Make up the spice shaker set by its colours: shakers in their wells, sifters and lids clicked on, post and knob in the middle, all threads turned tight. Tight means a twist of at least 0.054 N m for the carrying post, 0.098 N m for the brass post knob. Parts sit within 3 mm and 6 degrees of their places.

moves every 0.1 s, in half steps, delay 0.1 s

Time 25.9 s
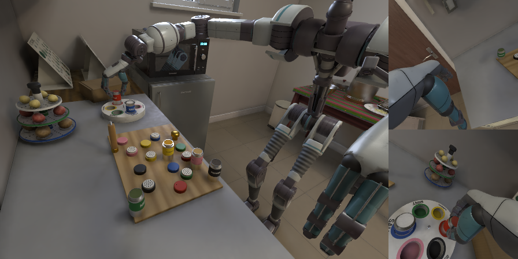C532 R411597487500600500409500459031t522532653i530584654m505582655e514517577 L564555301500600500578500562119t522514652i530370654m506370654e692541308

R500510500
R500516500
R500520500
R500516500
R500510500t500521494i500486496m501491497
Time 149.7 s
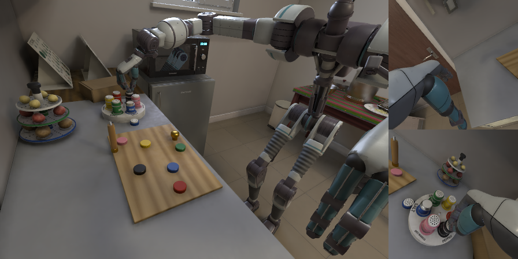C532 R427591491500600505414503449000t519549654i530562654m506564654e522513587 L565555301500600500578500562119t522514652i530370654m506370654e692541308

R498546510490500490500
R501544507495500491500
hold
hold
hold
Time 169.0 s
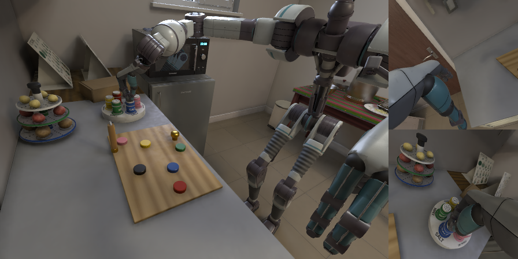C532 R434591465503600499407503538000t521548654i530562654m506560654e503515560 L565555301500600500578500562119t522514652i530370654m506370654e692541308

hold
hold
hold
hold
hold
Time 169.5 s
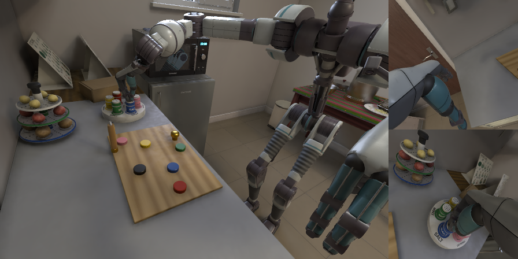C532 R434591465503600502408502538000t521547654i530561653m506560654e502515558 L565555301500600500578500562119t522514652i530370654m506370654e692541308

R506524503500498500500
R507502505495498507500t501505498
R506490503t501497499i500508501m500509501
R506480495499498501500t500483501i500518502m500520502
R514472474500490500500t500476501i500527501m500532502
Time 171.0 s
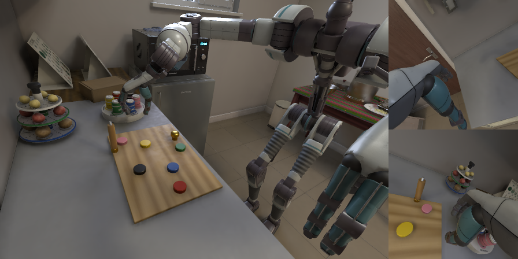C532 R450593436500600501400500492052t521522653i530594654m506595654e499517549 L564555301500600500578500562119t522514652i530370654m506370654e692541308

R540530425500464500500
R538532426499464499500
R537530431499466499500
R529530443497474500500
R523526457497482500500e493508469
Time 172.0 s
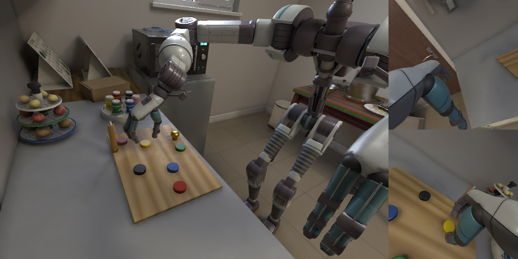C532 R465606409500600500413500451052t521522653i530594654m506595654e494522535 L564555301500600500578500562119t522514652i530370654m506370654e692541308

hold
hold
R500508500
R500516500t500504500i500499500m500499500
R500526500t500502500i500500501
R500530500t500505499i500499500
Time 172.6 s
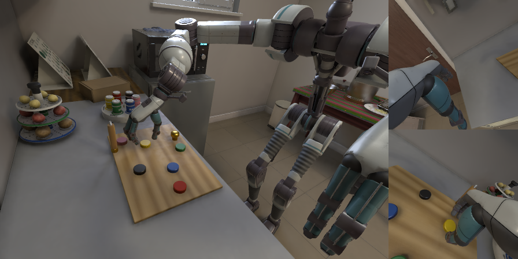C532 R465608409500600500413500451050t521524653i530594654m506594654e494523534 L564555301500600500578500562119t522514652i530370654m506370654e692541308

R501526501t500501500i500499500
R501518501t500499500m500501500
R500508500t500502500i500498500m500499500
hold
hold
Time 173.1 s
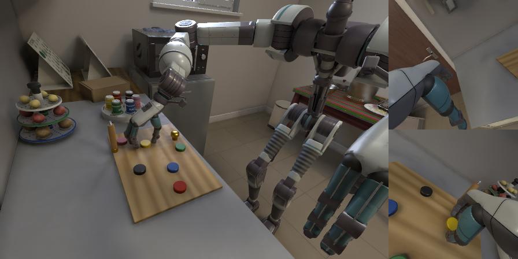C532 R465612409500600500413500451047t521525653i530593654m506594654e494525534 L564555301500600500578500562119t522514652i530370654m506370654e692541308

Ri500498500
hold
hold
R500504500
hold
hold
R500500500t500502500i500498500m500499500
hold
Rt500502500
Rt500502500i500498500m500499500
Rm500499500
Rm500499500
Rt500502500i500498500m500498500
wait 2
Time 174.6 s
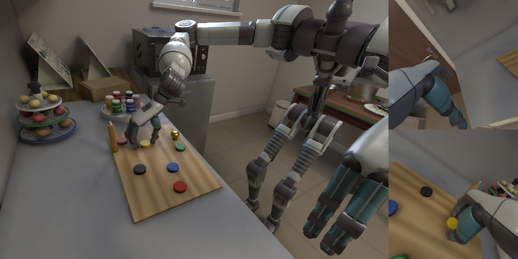C532 R465612409500600500413500451039t522530653i530588655m506590654e494525534 L564555301500600500578500562119t522514652i530370654m506370654e692541308

Ri500498499m500499500
Rt500502499m500499500
Rt500502500i500498500
R500498500
hold
Rt500503499m500499500
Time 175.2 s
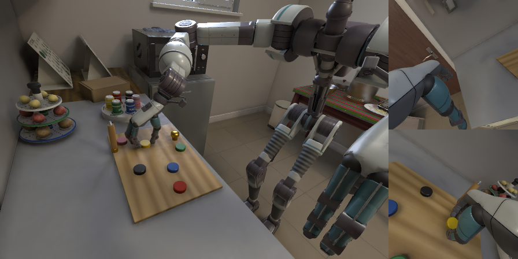C532 R465612409500600500413500451037t522530653i530588655m506589654e494525534 L564555301500600500578500562119t522514652i530370654m506370654e692541308

hold
R500498500i500497499
R500494500t500502500
R499486501
R497480506i500498500
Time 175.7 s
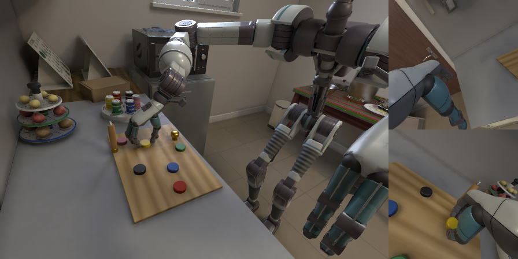C532 R465611409500600500413500451036t521531653i530587654m506588654e494525534 L564555301500600500578500562119t522514652i530370654m506370654e692541308

R485470516e502480517
R469462534e506472533
R451456553
R441456569
R434460575
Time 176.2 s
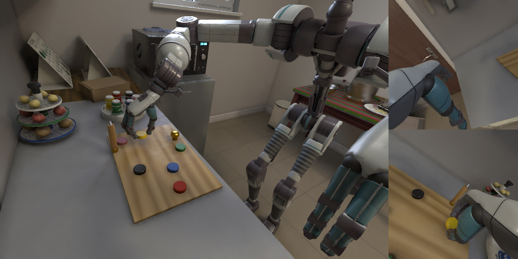C532 R459603415500600500413500451036t521531653i530587655m506588654e496520540 L564555301500600500578500562119t522514652i530370654m506370654e692541308

R431462578e522480562
R429466579e521478555
R431464578e521478552
R431466578e522486550
R431464578e520488542
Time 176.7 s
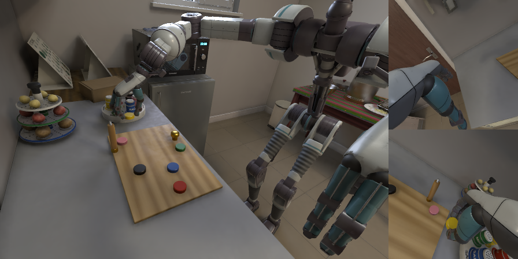C532 R442594434500600500413500451036t521531653i530587655m506588654e501515555 L564556301500600500578500562119t522514652i530370654m506370654e692541308

R429464579e520488539
R431466578e517488533
R431466578
R431466578
R432472574
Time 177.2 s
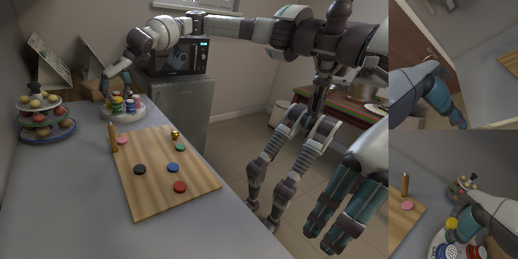C532 R424585454500600500413500451036t521531653i530587655m506588654e506512565 L564556301500600500578500562119t522514652i530370654m506370654e692541308

R435488571
R448508559
R463526540e503500503
R481534521
R491528508
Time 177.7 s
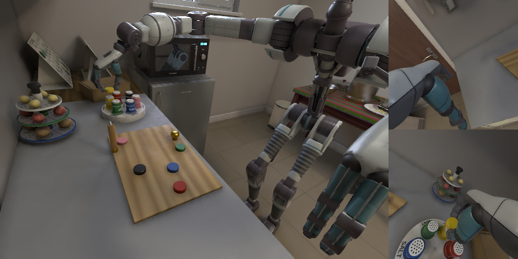C532 R411583469501600500413500451036t521531653i530587655m506588654e508513568 L564555301500600500578500562119t522514652i530370654m506370654e692541308

R500518503
R500506500
R500502500
hold
hold
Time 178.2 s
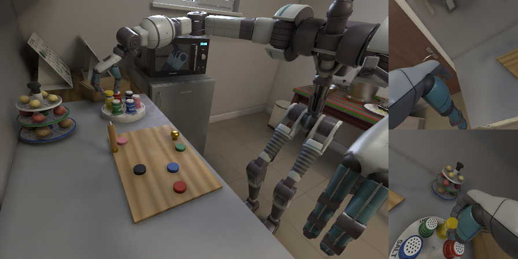C532 R409588471500600500413500451036t521531653i530587655m506588654e508513568 L564555301500600500578500562119t522514652i530370654m506370654e693541308

hold
R500504500
R500510500
R499518501
R500522500t501503499
R500518500
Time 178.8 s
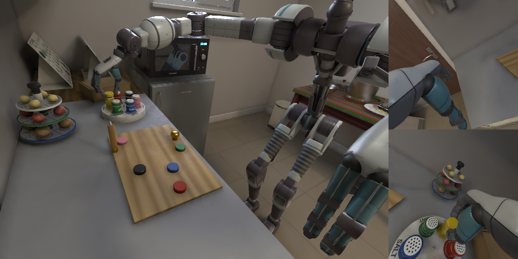C532 R409590471500600500413500451036t521531653i530587655m506588654e507514568 L564555301500600500578500562119t522514652i530370654m506370654e693541308

R500512500
hold
hold
R500502500
hold
hold
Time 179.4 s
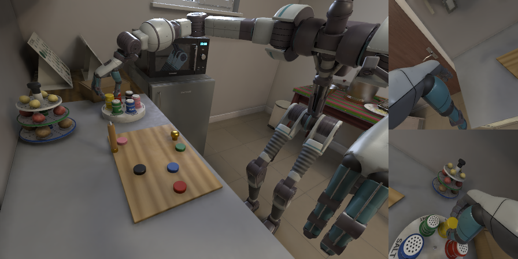C532 R409592471500600500413500451037t522531653i530588655m506588654e507514567 L564555301500600500578500562119t522514652i530370654m506370654e693541308

Rt501502500
Rt500501500i500499500
Rt500499500i500501500
Rm500501500
Rt500499500i500501500m500502500
Rt500499500i500501500m500502500
Rt500497500i500503500m500503500
Rm500502500
Rt500496500
Ri500501500
R500498500t500497501i500501500m500501501
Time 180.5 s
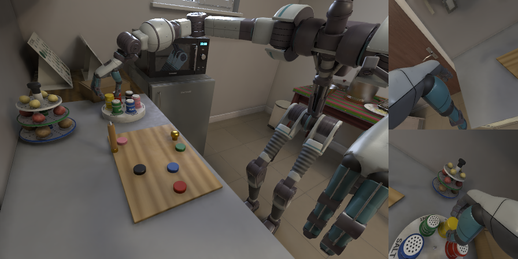C532 R409592471500600500413500451044t522527653i530591655m506591654e507515567 L564555301500600500578500562119t522514652i530370654m506370654e693541308

R501488499t500496501i500503500m500503501
R507476496m500503500
R523462484500498500500t500498500
R542458469500496500500
R565470453500492500500
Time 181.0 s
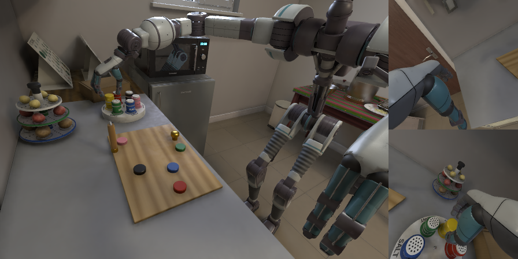C532 R411588470500600500413500451052t521522654i530594655m506594654e508514568 L564555301500600500578500562119t522514652i530370654m506370654e693541308

R583492442500490500500e504494507
R591510437500490500500e501496504
R590516435500490500500e499500499
R590518435500490497500e495504491
R590516435500490497500e492504486
